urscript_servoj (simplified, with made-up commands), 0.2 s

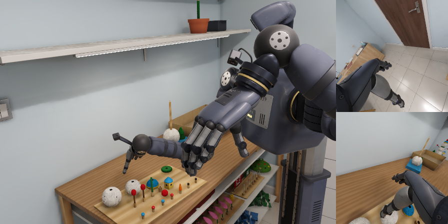R joints 22 4 -10 94 -47 -112 109, 536 -348 905, 35 -29 -89, -41 -90 13, 96, tips 15 -9 124, 21 102 125, 4 103 125, -13 103 121, -28 102 103. L joints 89 72 -49 114 82 -98 37, 471 352 1248, 0 0 -100, -100 0 0, 96, tips 15 12 123, 21 -106 124, 4 -106 125, -13 -107 122, -28 -104 102. Torso joints 743. Camera 694 764 1489, -29 -91 -30, -95 32 -5
right: servoj([0.3866, 0.0749, -0.1723, 1.6351, -0.8247, -1.9462, 1.9084])
right: rq_move(0)
right: set_thumb([0.015, -0.009, 0.124])
right: set_index([0.021, 0.102, 0.125])
right: set_middle([0.004, 0.103, 0.125])
right: set_ring([-0.013, 0.103, 0.121])
right: set_little([-0.028, 0.102, 0.103])
left: servoj([1.5555, 1.2594, -0.8561, 1.9837, 1.4263, -1.7165, 0.6442])
left: rq_move(0)
left: set_thumb([0.015, 0.012, 0.123])
left: set_index([0.021, -0.106, 0.124])
left: set_middle([0.004, -0.106, 0.125])
left: set_ring([-0.013, -0.107, 0.122])
left: set_little([-0.028, -0.104, 0.102])
set_torso([0.743])

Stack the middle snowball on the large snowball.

right: servoj([0.4905, 0.0092, -0.2207, 1.4333, -0.8313, -1.9102, 1.9971])
right: rq_move(1)
right: set_thumb([0.015, -0.008, 0.125])
right: set_index([0.021, 0.103, 0.125])
right: set_middle([0.004, 0.102, 0.125])
right: set_little([-0.028, 0.103, 0.103])
left: servoj([1.5570, 1.2582, -0.8556, 1.9813, 1.4276, -1.7181, 0.6431])
